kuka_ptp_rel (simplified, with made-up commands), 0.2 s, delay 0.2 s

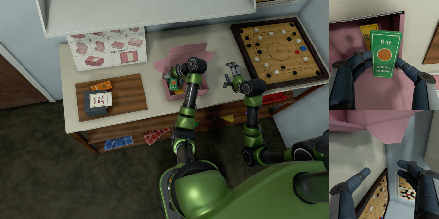R joints -1 5 128 0 -104 1, 610 -219 936, 93 0 -36, 36 0 93, 57, tips 0 -38 145, 12 36 146, -12 36 146. L joints -23 32 89 -46 -110 -96, 645 71 870, 21 -3 -98, 22 98 2, 46, tips 0 32 145, 12 -32 146, -12 -31 146. Torso joints 505. Base. Camera 110 354 1900, 34 -17 -93, -24 -97 9

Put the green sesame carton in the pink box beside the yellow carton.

R: GRIP(57.9)
L: PTP_REL {A1 -2.25, A2 3.03, A3 -9.87, A4 2.38, A5 0.00, A6 9.42}
L: GRIP(31.1)
